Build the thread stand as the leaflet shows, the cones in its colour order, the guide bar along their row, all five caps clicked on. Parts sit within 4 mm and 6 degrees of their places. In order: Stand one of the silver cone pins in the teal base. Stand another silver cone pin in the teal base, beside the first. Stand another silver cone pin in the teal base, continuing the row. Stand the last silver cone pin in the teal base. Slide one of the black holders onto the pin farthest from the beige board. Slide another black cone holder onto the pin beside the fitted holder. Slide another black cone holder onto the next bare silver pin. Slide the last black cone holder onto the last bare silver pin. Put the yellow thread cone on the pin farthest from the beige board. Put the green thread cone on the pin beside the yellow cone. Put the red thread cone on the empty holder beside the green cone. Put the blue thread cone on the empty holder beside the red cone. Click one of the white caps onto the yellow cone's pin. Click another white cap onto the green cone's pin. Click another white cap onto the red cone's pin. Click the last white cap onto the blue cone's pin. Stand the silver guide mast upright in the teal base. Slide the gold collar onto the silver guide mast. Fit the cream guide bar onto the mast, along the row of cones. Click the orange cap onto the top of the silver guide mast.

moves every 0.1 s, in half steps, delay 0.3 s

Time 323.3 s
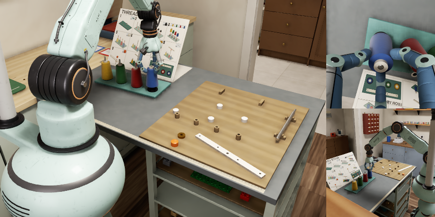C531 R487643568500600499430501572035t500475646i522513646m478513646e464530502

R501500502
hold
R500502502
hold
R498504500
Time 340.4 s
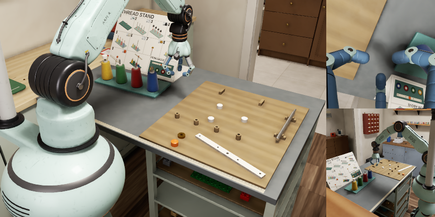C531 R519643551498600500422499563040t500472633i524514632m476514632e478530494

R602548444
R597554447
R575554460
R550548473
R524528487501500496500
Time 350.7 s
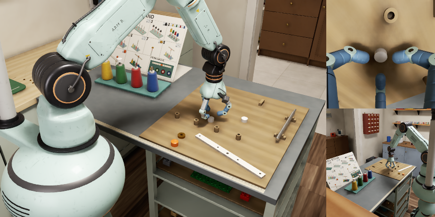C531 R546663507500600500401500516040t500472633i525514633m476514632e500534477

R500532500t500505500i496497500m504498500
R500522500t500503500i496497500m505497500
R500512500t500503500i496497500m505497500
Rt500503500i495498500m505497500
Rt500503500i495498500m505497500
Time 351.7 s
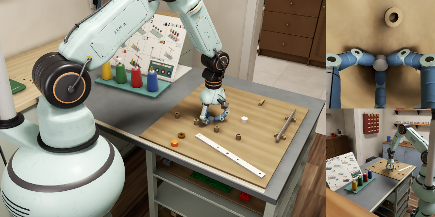C531 R546670507500600500401500516021t500481634i516509634m485509634e502538479

Rt500514491i481490485m519490485
Rt500513493
R498496501
R485478513
R469458528
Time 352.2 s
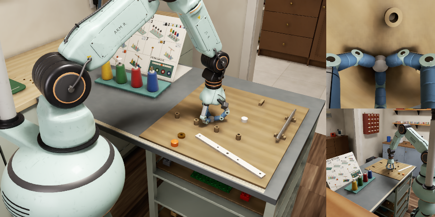C531 R546670507500600500401500516018t500482631i515508632m486508632e502538479

R447444551
R426440569
R417442579
R413444582
R413446582
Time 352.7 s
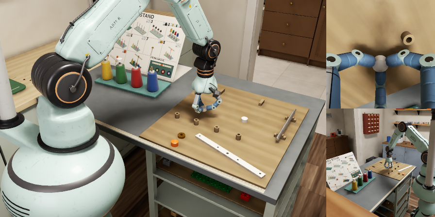C531 R537660515500600500401500516018t500482631i515509632m486508632e495531480

R413450582500498500500
R413452582
R410454584
R410458585
R410462585
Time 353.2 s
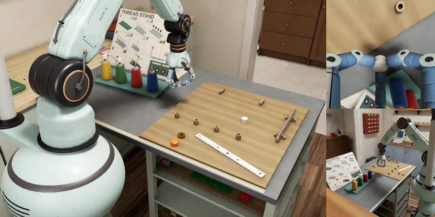C531 R512645538501600500401501516018t500482631i515509632m486508632e478522487

R410466585501498502500
R407470587
R407480587
R410494584
R431518564
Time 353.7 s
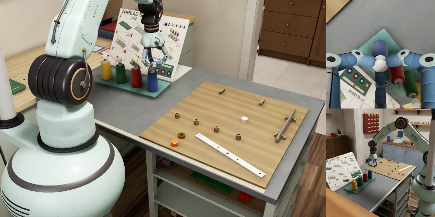C531 R487634561501600500401501515018t500482631i515509632m486508632e463521493

R455536543
R481528520
hold
hold
hold
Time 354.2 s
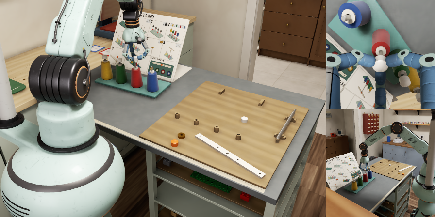C531 R468637578501600499401501515018t500482631i515509632m486508632e454530504

R500500500
R500502500500500502500
R500506500
R502508500501500504500
R500506498
R500506498
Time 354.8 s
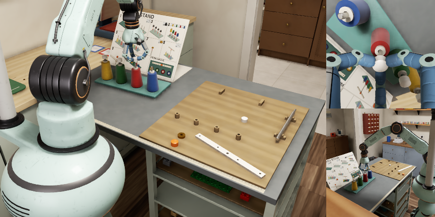C531 R468637578500600500401500515018t500482631i515509632m486508632e454531505

R500506500
R500506500
R500506500
R500508500
R500510500
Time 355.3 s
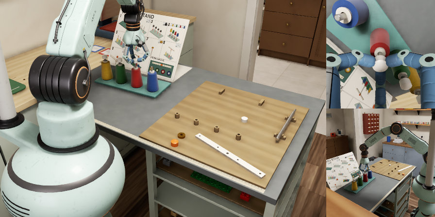C531 R468639578498600500401498515018t500482631i515509632m486508632e455532505

R500510500
R500510500
R500510500
R500512500
R500516500
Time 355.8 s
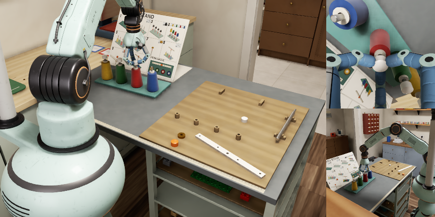C531 R469641578498600500401498515018t500482631i515509632m486508632e455533506

R500518500
R500520500
R500522500
hold
hold
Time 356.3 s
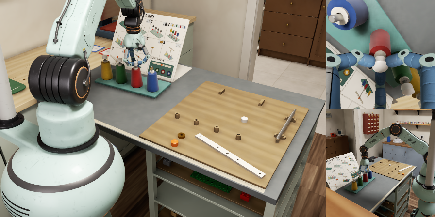C531 R469642578498600501401498515018t500482631i515509631m486508631e455533507

hold
R500510498t500506497i490494495m510494494
R500500498t500501500i499500500m501500500
R500498500t500498500i501501500m499501500
R502496500t500496500i503502500m497502500
R512478493500502500500t500491500i507504500m491505500
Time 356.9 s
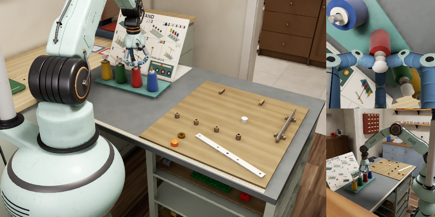C531 R469643578498600501401498515018t500482631i515509631m486508631e455533507

R527460482500506500500t500490501i509505500m490506500
R557462460500512500500t500495501i506503501m493504501
R588476441500520500500
R600492433500524500500m500500501
R603504430498528500500
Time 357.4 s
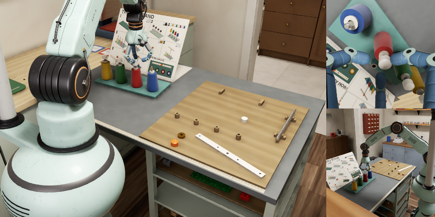C531 R473637575498600501402498518038t500472632i523513631m477513632e456530504

R603512430498532500500
R603516432498536500500
R603520432499538498500
R601524431499538498500
R601524431499540498500
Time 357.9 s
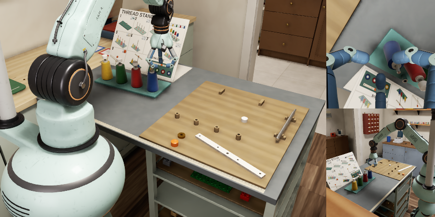C531 R501636557498600501410497543040t500472632i524514632m476514633e468524494

R601526431499540498500
R603530432499540498500
R600530433498540500500
R600532433500540500500
R598534433500536498500
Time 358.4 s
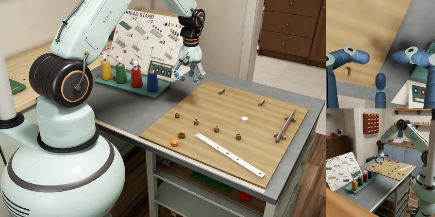C531 R529643538499600501432499573040t500472632i524514632m476514633e483526487

R598536433499534498500
R600538433499530498500
R598540435499526498500
R591544437499522498500
R573542452499516498500
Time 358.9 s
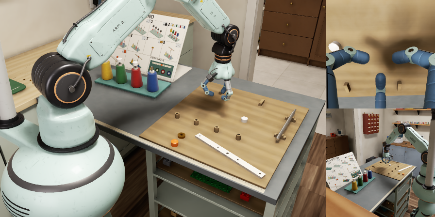C531 R557652519499600500462499593040t500472632i524514632m476514633e499536481

R551536465500510498500
R525522481500504498500
hold
hold
R500498502
